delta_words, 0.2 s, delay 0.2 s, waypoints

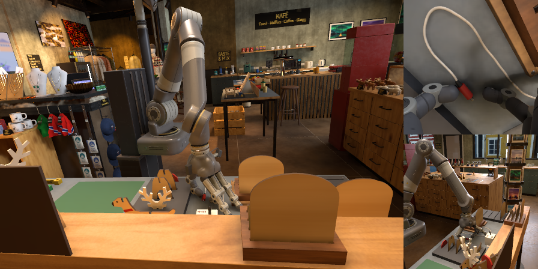R -23 447 634, 3 100 -2, 70 -3 -71, 36, tips 0 -31 158, 30 119 162, 0 29 160, -30 124 157. Base. Camera 454, -3 32 95, 100 8 0

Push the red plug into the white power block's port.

R right 1 down 3 cw 1 close 9t500501500i500506494m500491500r500500500
